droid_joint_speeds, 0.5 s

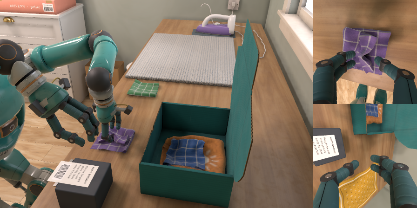R joints 141 81 -63 114 84 -94 63, 576 -201 990, 63 1 -77, 77 2 63, 24, tips 0 -21 145, 12 20 147, -12 20 147. L joints 142 43 -87 88 -75 101 -14, 529 50 807, -1 24 -97, 4 -97 -24, 41, tips 0 30 145, 12 -28 146, -12 -28 146. Torso joints 231. Base. Camera 848 -644 1382, -20 83 -53, 97 23 0

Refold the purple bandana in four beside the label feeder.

[0.06, 0.02, -0.07, 0.01, 0.01, 0.04, 0.01, 0.81, 0.000, 0.000, 0.000, 0.000, 0.000, 0.000, 0.000, 0.000, 0.000, -0.13, 0.57, 0.17, 0.36, 0.09, -0.33, -0.31, 0.68, 0.000, 0.000, 0.000, 0.000, 0.000, 0.000, 0.000, 0.000, 0.000, -0.001, 0.000, 0.000, 0.000]
